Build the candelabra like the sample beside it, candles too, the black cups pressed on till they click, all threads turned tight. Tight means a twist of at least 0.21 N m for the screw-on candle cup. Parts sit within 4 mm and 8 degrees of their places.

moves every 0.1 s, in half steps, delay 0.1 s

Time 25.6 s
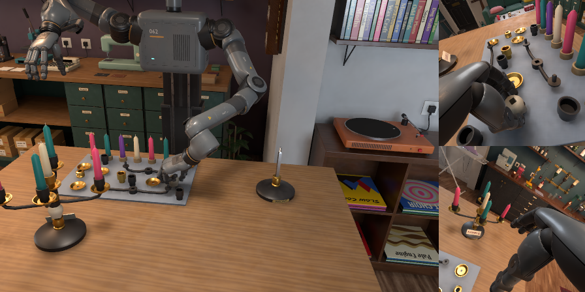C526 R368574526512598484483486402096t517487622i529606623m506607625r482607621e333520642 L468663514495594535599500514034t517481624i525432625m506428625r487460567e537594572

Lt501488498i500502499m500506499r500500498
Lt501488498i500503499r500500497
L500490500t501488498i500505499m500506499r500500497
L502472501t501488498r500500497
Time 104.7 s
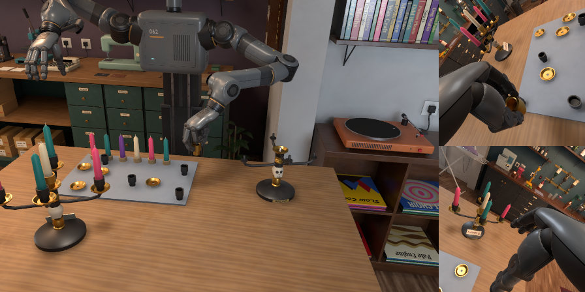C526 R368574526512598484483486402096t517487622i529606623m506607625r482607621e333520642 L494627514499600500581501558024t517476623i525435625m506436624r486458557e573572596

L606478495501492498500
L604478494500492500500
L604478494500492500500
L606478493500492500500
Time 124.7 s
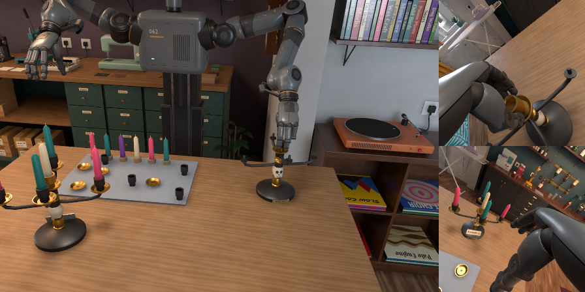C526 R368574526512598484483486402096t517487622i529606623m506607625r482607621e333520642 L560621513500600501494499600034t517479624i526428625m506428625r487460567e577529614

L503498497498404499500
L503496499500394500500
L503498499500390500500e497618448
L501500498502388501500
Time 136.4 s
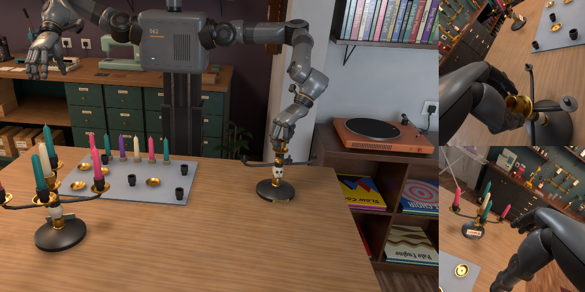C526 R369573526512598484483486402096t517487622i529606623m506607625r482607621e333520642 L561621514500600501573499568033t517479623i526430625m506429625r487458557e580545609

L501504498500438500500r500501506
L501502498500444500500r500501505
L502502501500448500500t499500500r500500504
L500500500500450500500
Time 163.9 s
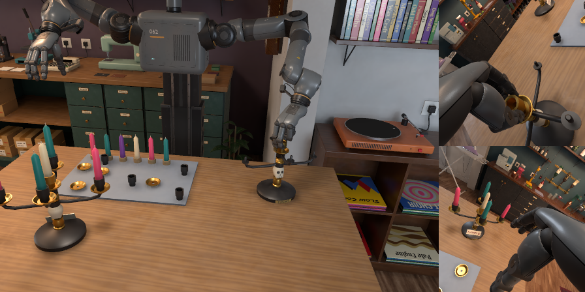C526 R368574526512598484483486402096t517487622i529606623m506607625r482607621e333520642 L561622512500600500560500580022t519475623i525436625m506437624r486457556e579538612

hold
L500500500
hold
L500500500500496500500
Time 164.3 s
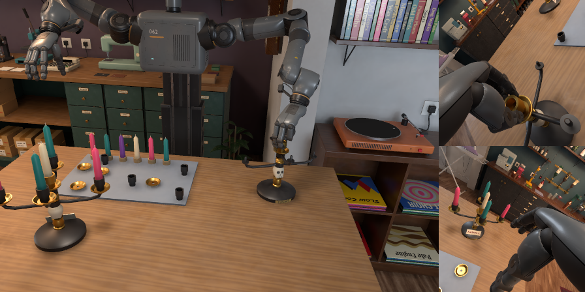C526 R368574526512598484483486402096t517487622i529606623m506607625r482607621e333520642 L561622513500600500554500584022t517475623i525436625m506437624r486457556e579536612

L500500500500482500500
L503500499501472498500
L503500499501470498500i499519493
L503500497500472500500
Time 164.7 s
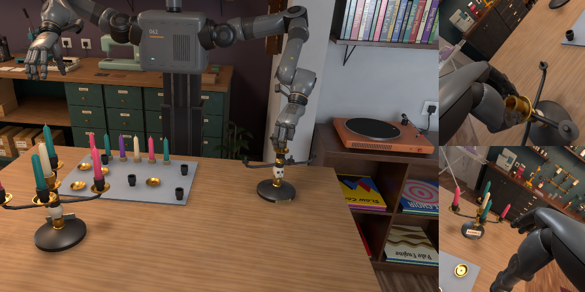C526 R368574526512598484483486402096t517487622i529606623m506607625r482607621e333520642 L561622513500600500544500590022t514475623i525437625m506436624r486457556e578533613

L505500498500480500500
L505500498500484500500
L505500498500484500500t506468488m500517492
L505500498500484500500
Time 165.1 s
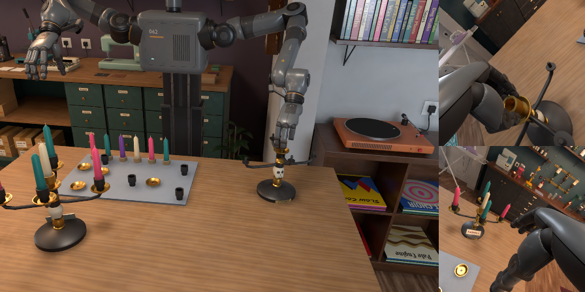C526 R368574526512598484483486402096t517487622i529606623m506607625r482607621e333520642 L560622513500600500527500596021t510475622i525438624m506436624r486457556e577530613

L507500498501486498500t509467488i499517494
L507500498501486498500
L507500498500484500500
L506500500500486500500t511467488
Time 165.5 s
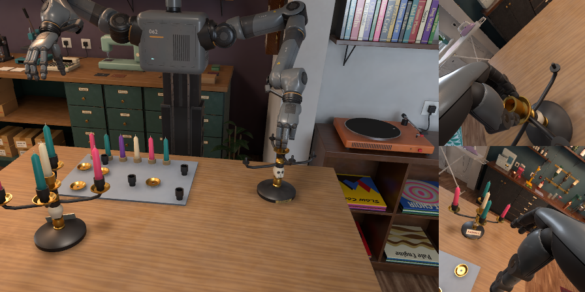C526 R368574526512598484483486402096t517487622i529606623m506607625r482607621e333520642 L560622512500600500518500598021t510475622i525438624m506436624r486457556e577530613

hold
L502500501500502500500
Lt513466488
hold
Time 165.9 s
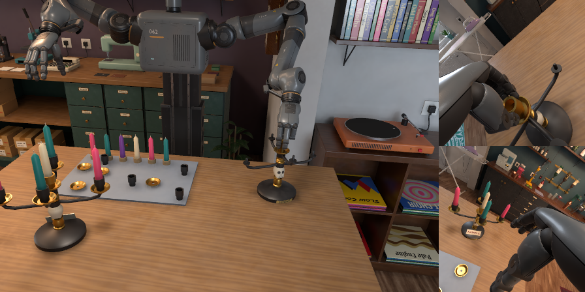C526 R368574526512598484483486402096t517487622i529606623m506607625r482607621e333520642 L560622512500600500515500599021t510475622i525439624m506435624r486457556e577529614

hold
Lt513466488
hold
L500500500500494500500
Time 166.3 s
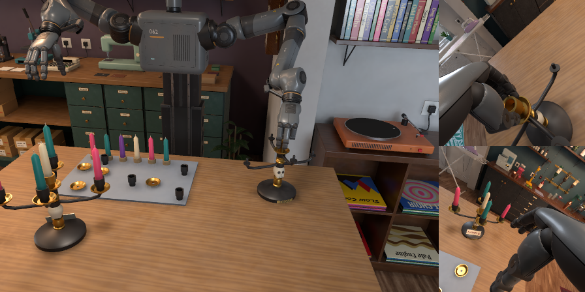C526 R368574526512598484483486402096t517487622i529606623m506607625r482607621e333520642 L561622512500600500515500599022t511475623i525438625m506436624r486457556e577529614

L500500500500490500500t513466487
L500500500500488500500
L501500498500490500500
L500500500500500500500t514465487
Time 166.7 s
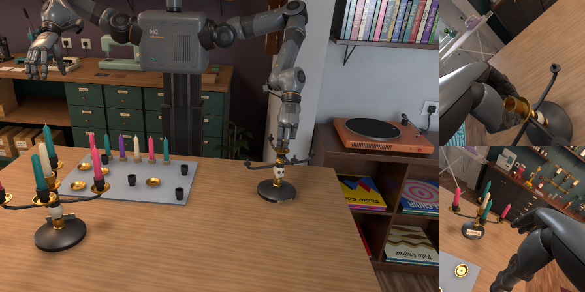C526 R368574526512598484483486402096t517487622i529606623m506607625r482607621e333520642 L561622512500600500510500599022t512475623i525438625m506436624r486457556e577529614

L500500500500504500500
hold
hold
Lt513465486
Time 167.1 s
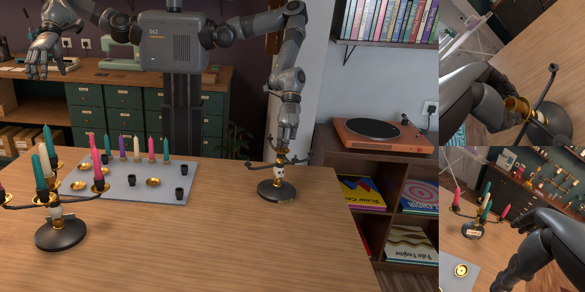C526 R368574526512598484483486402096t517487622i529606623m506607625r482607621e333520642 L561622512500600500512500599022t513476623i525438625m506436624r486457556e577529614

hold
hold
hold
hold
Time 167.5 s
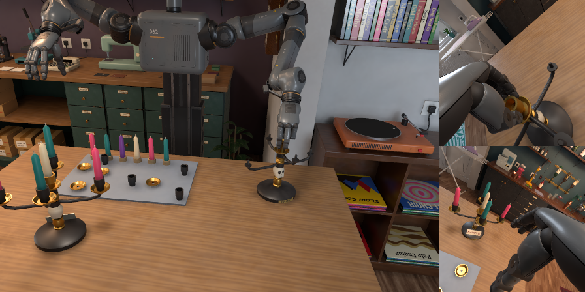C526 R368574526512598484483486402096t517487622i529606623m506607625r482607621e333520642 L561622512500600500512500599022t515476623i525438625m506436624r486457556e577529614

hold
hold
hold
L500500500500506500500t508475492i499512496m500512495
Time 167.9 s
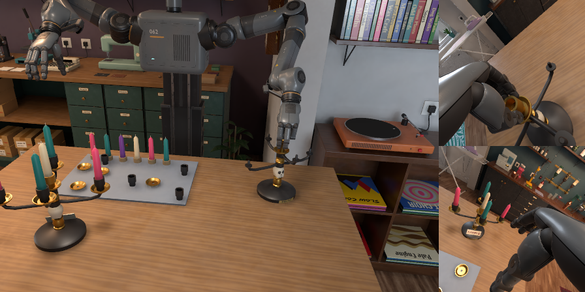C526 R368574526512598484483486402096t517487622i529606623m506607625r482607621e333520642 L561622512500600500512500599022t516476623i525438625m506436624r486457556e577529614

L498502499500512500500t502492499i500504499m500503499
L498500499500510500500t499501500i500499500m500499500
L498500499500506500500t499501500m500498500
L498498499500504500500t500501500i500499500m500498500
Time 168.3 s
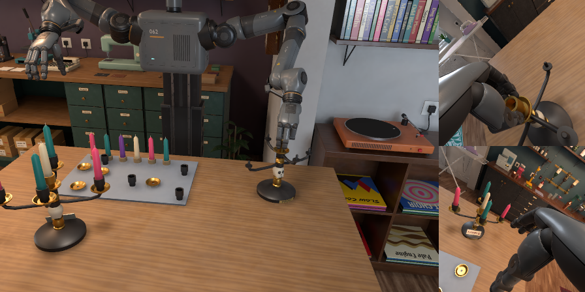C526 R368574526512598484483486402096t517487622i529606623m506607625r482607621e333520642 L561622512499600499518501598026t516478623i525436625m506435624r486457556e577530613

L500496500500504500500t500502500i500498500m500498500
Lt500505500i501492500m500494500r500501502
Li501492500m500494500r500502506
Lt501501500r500503506
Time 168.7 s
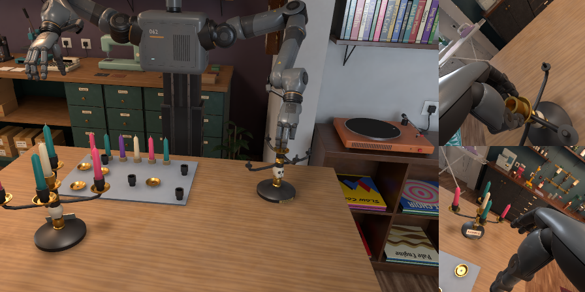C526 R368574526512598484483486402096t517487622i529606623m506607625r482607621e333520642 L560621512499600499521501598031t516480623i525433625m506432624r486457557e577529613

Lt501498500r500502506
Lt501499500i500497500m500497500r500500505
L500502500t500505500i501493500m500493500
Lr500500502
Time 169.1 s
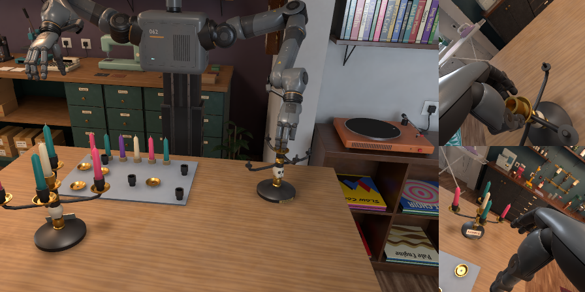C526 R368574526512598484483486402096t517487622i529606623m506607625r482607621e333520642 L560621512499600499521501598039t517481623i526426625m506426624r487460565e577530613

hold
L500496500
L500482500
L500468500
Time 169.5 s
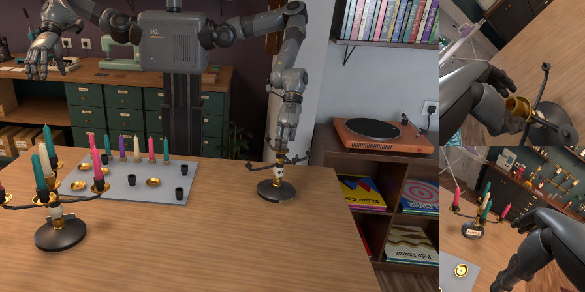C526 R368574526512598484483486402096t517487622i529606623m506607625r482607621e333520642 L561621512499600500520501598049t517486623i527421625m506421624r487460566e577529613

L499456502
L497454501
L498478499
L500506500
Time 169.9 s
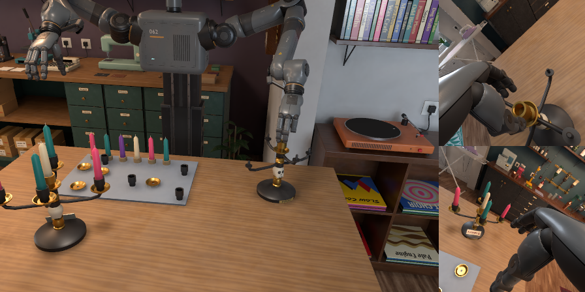C526 R368574526512598484483486402096t517487622i529606623m506607625r482607621e333520642 L561613512500600499520501598049t517486623i527420625m506420624r487460566e574522614

L502512501
hold
hold
hold
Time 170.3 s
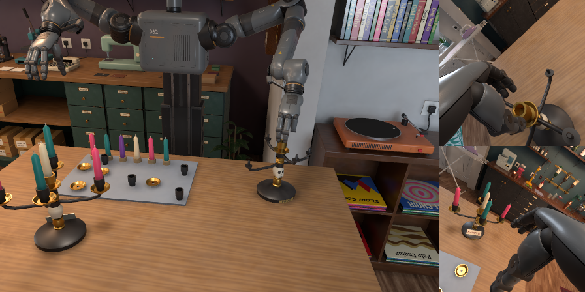C526 R369574526512598484483486402096t517487622i529606623m506607625r482607621e333520642 L561614512499600499520501598049t517486623i527420625m506420624r487460566e574522614

hold
hold
R500496500 L500496500
R502482501e500482500 L502484501e500484500
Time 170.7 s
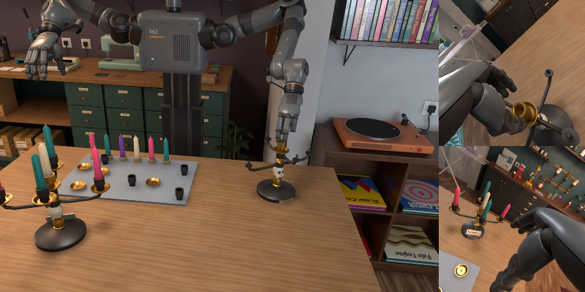C526 R368574526512598484483486402096t517487622i529606623m506607625r482607621e333520642 L560614512499600499520501598049t517486623i527420625m506420624r487460566e574522614

R500464500e500464500 L500466500e500466500
R500452500e500456500 L500452500e498454499
R499450502e500458500 L500448500e497452501
R499452502e500458500 L500450500e497454501
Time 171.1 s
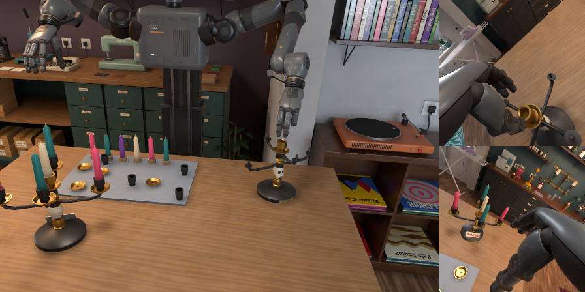C526 R368565526512598484483486402096t517487622i529606623m506607625r482607621e333512642 L560606512499600499520501598049t517486623i527420625m506420624r487460566e574513614

R500462500e500460500 L500462500e500460500
R500478500e499466497 L500478500e505474498
Re499482497
hold
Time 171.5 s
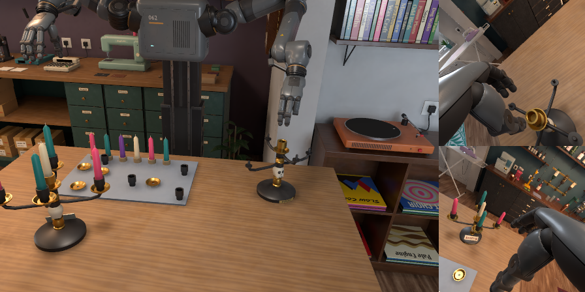C526 R368558526512598484483486402096t517487622i529606623m506607625r482607621e333505642 L560598512500600499521501598049t517486623i527420625m506420624r487460566e575507614

hold
L500498500
hold
L498500499
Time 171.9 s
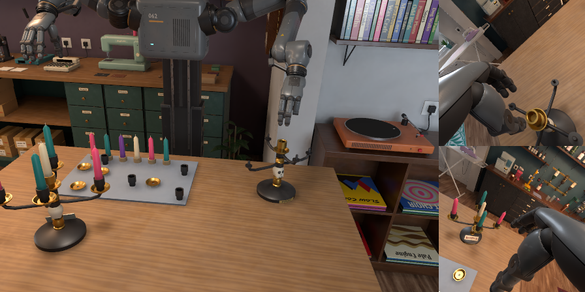C526 R368559526512598484483486402096t517487622i529606623m506607625r482607621e333505642 L560599512499600499520501598049t517486623i527420625m506420624r487460566e574507614

L491500497500502500500
L479502495503506499500
L463502489503512499500
L453500483502514501500
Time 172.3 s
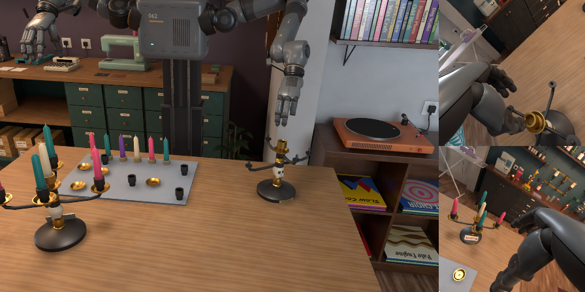C526 R368559526512598484483486402096t517487622i529606623m506607625r482607621e333505642 L557599511500600501523499597049t517486623i527420625m506420624r487460566e575510614

L447494481500516500500e517562493
L446488479498516499500e517574493
L452480481496516499500e516584497
L462470480494512498500e511594498
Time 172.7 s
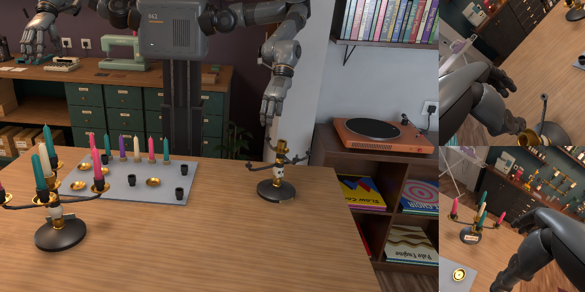C526 R368559526512598484483486402096t517487622i529606623m506607625r482607621e333506642 L546598507500600500535500594049t517486623i527420625m506420624r487460566e579523612

R500500500 L482466485496508499500e506600502
L500462489496504499500e499602504
L518464498496500499500e492600510
L534468506496494499500e485596512
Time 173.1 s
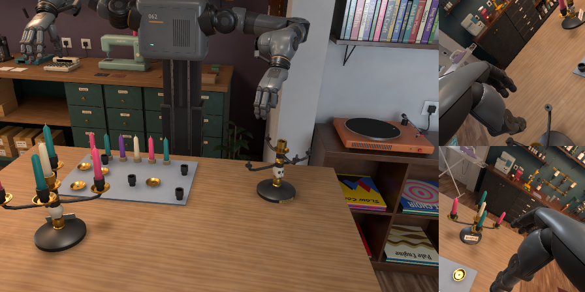C526 R368559526512598484483486402096t517487622i529606623m506607625r482607621e333506642 L543591504501600497540502592049t517486623i527420625m506420624r487460566e580543612

L546476514500490500500e480590514
L552484521502488501500e476582513
L553492525504488501500e477566511
L548500526504488501500e479554512
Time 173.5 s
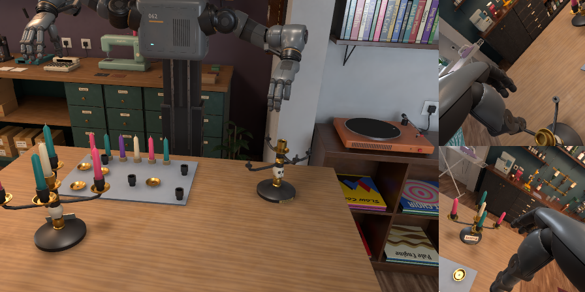C526 R368559526512598484483486402096t517487622i529606623m506607625r482607621e333505642 L553586508501600497533503595049t517486623i527420625m506420624r487460566e576563615

L538502524504490501500e482540509
L526504518504494499500e486526504
L512502508
hold
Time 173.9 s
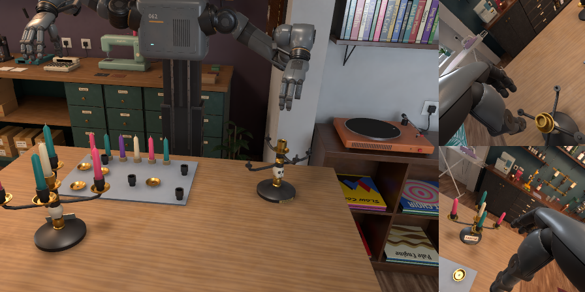C526 R368558526512598484483486402096t517487622i529606623m506607625r482607621e333506642 L560587512500600500527500596049t517486623i527420625m506420624r487460566e572573618

L500500500500500500500
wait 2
R500502500 L500502500
R500514500e500514500 L500514500e501514498
R500532500e500532500 L500530500e501532498
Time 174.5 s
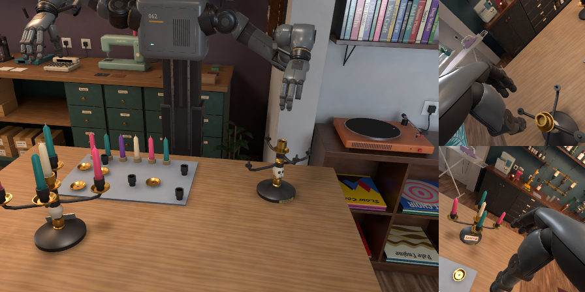C526 R368559526512598484483486402096t517487622i529606623m506607625r482607621e333506642 L560587512500600500527500596049t517486623i527420625m506420624r487460566e572573618

R500544500e500542500 L498544499e500544500
R500550500e500544500 L498550499e497546501
R500550500e500542500 L500550500e499544502
R500540500e500542500 L500540500e500542500
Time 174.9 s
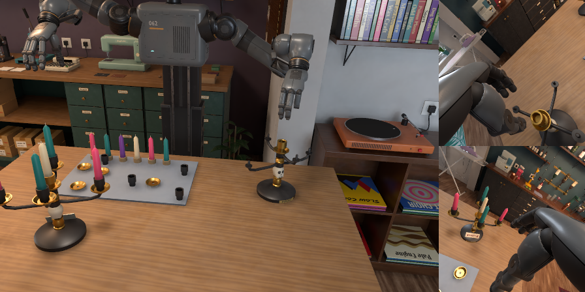C526 R368568526512598484483486402096t517487622i529606623m506607625r482607621e333514642 L560596512500600500527500596049t517486623i527420625m506420624r487460566e572581618

R500526500e501536503 L499526502e501534496
Re501516503
hold
R499498502
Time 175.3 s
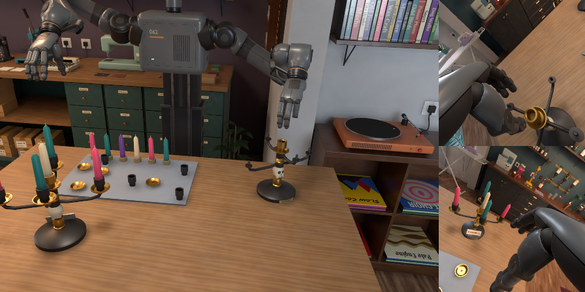C526 R368574526511598484483486402096t517487622i529606623m506607625r482607621e333520642 L560602512500600500527500596049t517486623i527420625m506420624r487460566e572588618

hold
hold
L485496499t500504500i500496500m500496500
L466494501t500506500i501494500m500494500
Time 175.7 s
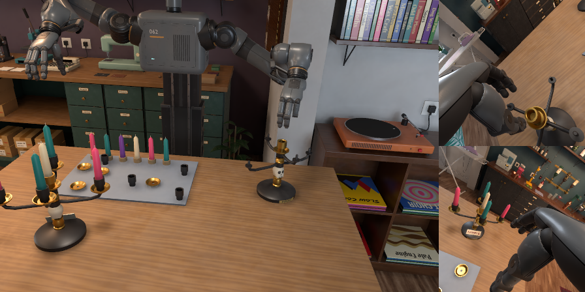C526 R368573526512598484483486402096t517487622i529606623m506607625r482607621e333520642 L560602512500600500527500596049t517486623i527420625m506420624r487460566e572588618

L442502501500504500500
L423518501500508500500m500497500
L410532502500510500500
L402542501500510500500
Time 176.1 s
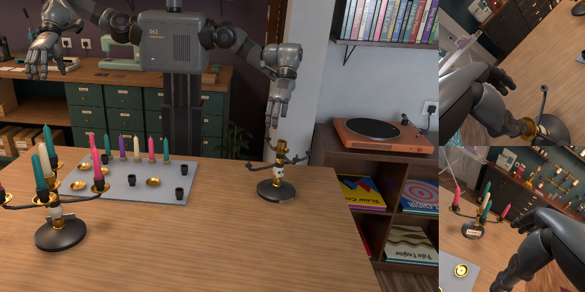C526 R368574526511598484483486402096t517487622i529606623m506607625r482607621e333520642 L549603512500600500529500596060t516492623i527415625m506415624r487460566e571589616

L400546501499510502500
L400546501499512502500
L402548501499512502500
L402548501499512502500
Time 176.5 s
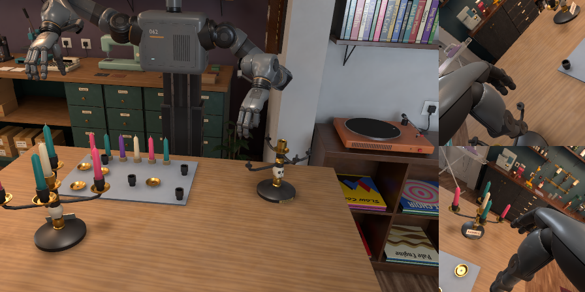C526 R368574526511598484483486402096t517487622i529606623m506607625r482607621e333520642 L528612513500600500537500593061t516492623i527415625m506414624r487460566e568593614

L402550501500514500500
L404550500498514499500
L404550500497512501500
L404550502499512502500
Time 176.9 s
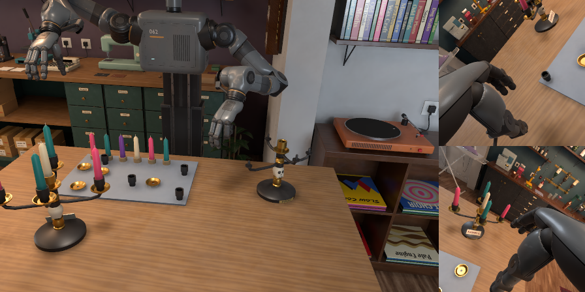C526 R368574526511598484483486402096t517487622i529606623m506607625r482607621e333520642 L506623513500600500546500589061t516492623i527415625m506414624r487460566e563598608

L404552502499512502500
L404552500499512502500
L406554501499512502500
L404554500499512502500
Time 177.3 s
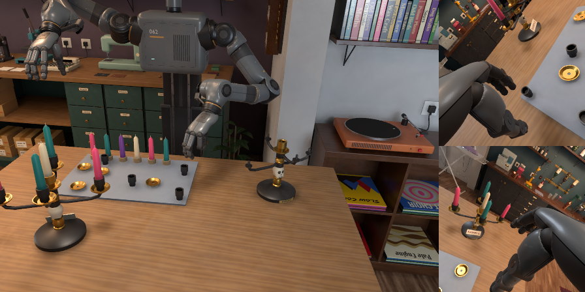C526 R368574526511598484483486402096t517487622i529606623m506607625r482607621e333520642 L486634513500600499554501584061t516492623i527415625m506414624r487460566e554605602

L406554501500512500500
L408554502498512499500
L419550501497510501500
L432544501499508502500
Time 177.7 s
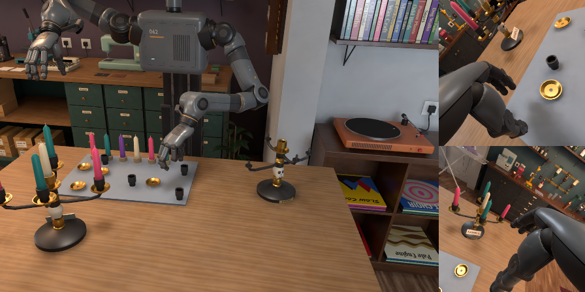C526 R368574526511598484483486402096t517487622i529606623m506607625r482607621e333520642 L465646513500600499561501579061t516492623i527415625m506414624r487460566e542610596

L451536502
L468528501499502502500
L485514501
L496504501
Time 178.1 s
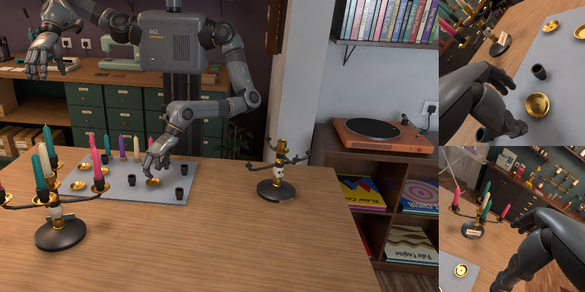C526 R368574526512598484483486402096t517487622i529606623m506607625r482607621e333520642 L453655513499600499565502576061t516492623i527415625m506414624r487460566e534613594

hold
hold
L494518506
L485538512
L482548515
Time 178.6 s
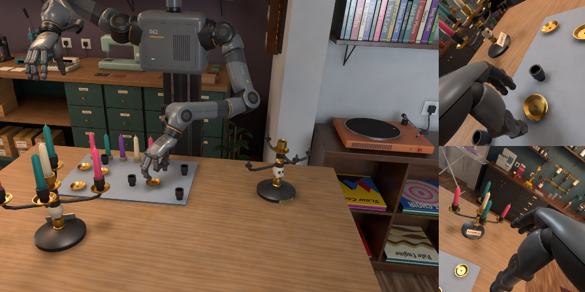C526 R368574526512598484483486402096t517487622i529606623m506607625r482607621e333520642 L452658514499600499565502576061t516492623i527415625m506414624r487460566e532614595

L485544514
L488538511
L492526506
L497514503
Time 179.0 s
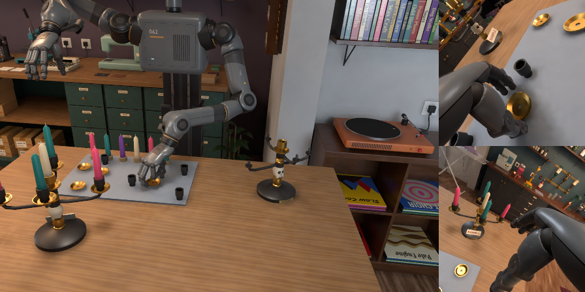C526 R368574526512598484483486402096t517487622i529606623m506607625r482607621e333520642 L449666516498600499565502576061t516492623i527415625m506414624r487460566e530616597

hold
hold
Lt501500500
L502506501500500500500t501496500i500502499m500503500
Lt501494500i500504499m500505500
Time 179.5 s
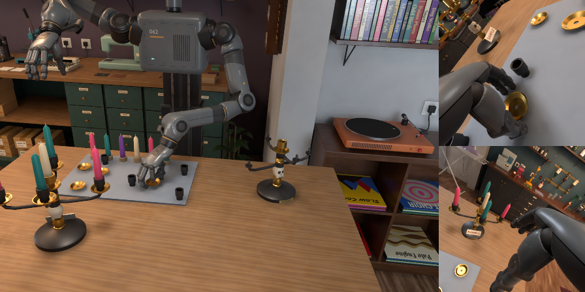C526 R368574526512598484483486402096t517487622i529606623m506607625r482607621e333520642 L448667516499600499565502576061t516493623i527415625m506414624r487460566e529616597

Li500505500m500505500
Lt501494500i499505500m500505500
Li499505500m500505500
Lt501494500i500505500m500505500
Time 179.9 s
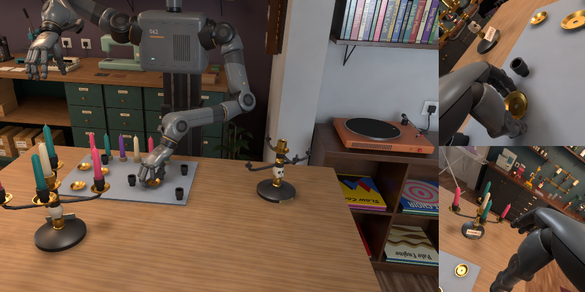C526 R368573526512598484483486402096t517487622i529606623m506607625r482607621e333520642 L449667517499600499565501576054t516491623i526421624m506420624r487460566e529616596

Li500504500m500505500
Lt501493500i500504500m500505500
Li500504500m500505500
Lt501498500i500504500m500500499
Lt501496500i500499500m500501499
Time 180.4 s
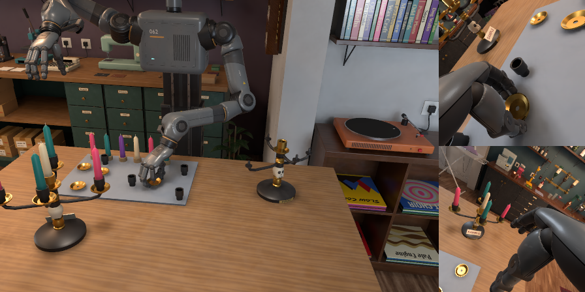C526 R368573526512598484483486402096t517487622i529606623m506607625r482607621e333520642 L449667517499600499565501576047t516491623i526427624m506427625r487460566e529616596

L500506500t501492500i500501500m500502499r500500499
L500502500t501489500i500502500m500504500r500500497
L503488497m500503500
L511468493i500503500m500504500r500500497
L527444484i500504499m500505499r500500497
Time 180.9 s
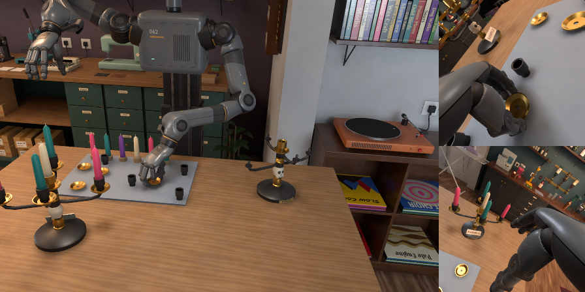C526 R368574526512598484483486402096t517487622i529606623m506607625r482607621e333520642 L449665516499600499565501576046t516488623i526426625m506426625r487460564e530616596

L546432478500496500500r500500497
L564426474500494500500r500500497
L577428474500494500500
L586434473500494500500r500499498
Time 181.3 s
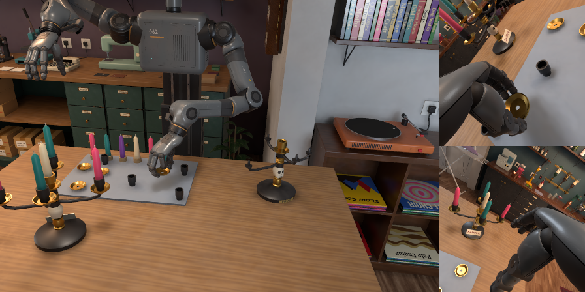C526 R368574526512598484483486402096t517487622i529606623m506607625r482607621e333520642 L460651511499600499562502578045t516488623i526426625m506426625r487460560e536612595

L592442475501492498500
L595446478501492498500
L597448479500492500500r500499499
L598454480500492500500
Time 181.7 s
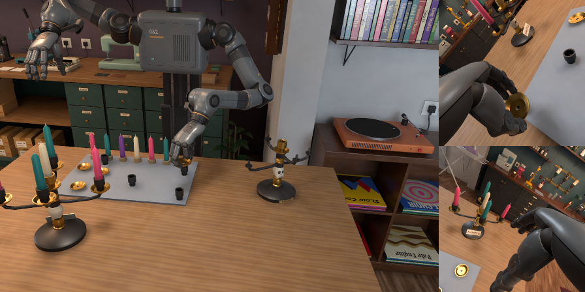C526 R368574526512598484483486402096t517487622i529606623m506607625r482607621e333520642 L480638506499600499558502582045t516488623i526426625m506426625r487459558e548606595

L600456480501492498500
L600458480503492499500
L602460481502490501500
L604464482500490500500
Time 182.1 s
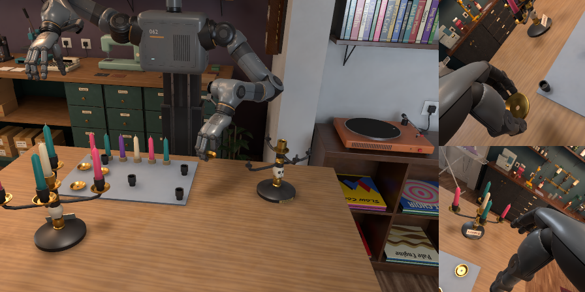C526 R368574526512598484483486402096t517487622i529606623m506607625r482607621e333520642 L504628501499600499551501586045t516488623i526426625m506426625r487458558e559598599

L604466482501492498500
L604466482501492498500
L604466482500490500500
L605470484500490500500
